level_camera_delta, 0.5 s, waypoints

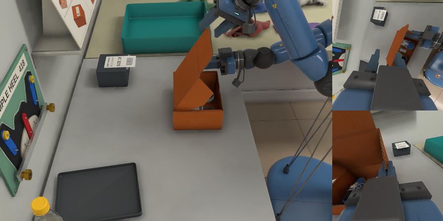R 88 706 1064, -100 7 0, 0 -1 100, 6. L 110 506 941, -55 77 34, 84 52 18, 44. Base. Camera 826, -2 65 76, 100 3 0

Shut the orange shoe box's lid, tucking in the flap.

R500500500500500500499 L463538548482515492500 B500500500
